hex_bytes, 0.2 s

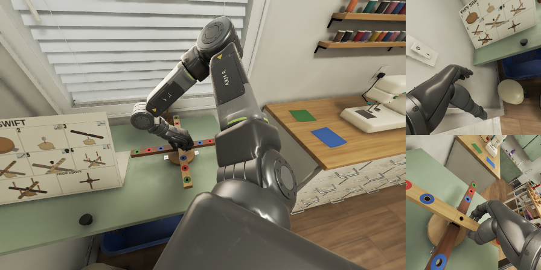R -76 474 412, 3 100 -1, 98 -3 20, 24, tips 14 28 124, 23 66 125, 6 67 125, -10 43 56, -22 42 51. L -482 347 -166, 1 100 0, 61 0 -79, 96, tips 15 12 123, 21 -106 124, 4 -106 125, -13 -107 122, -28 -104 102. Base. Head -62 43. Camera 1388, 2 69 72, 100 -4 0

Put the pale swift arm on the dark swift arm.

7FF7FF827800800800E8F800800800800800800800800800800800800800800800800800800800800800000800800800800800800800800800800800800800800800800800800800800
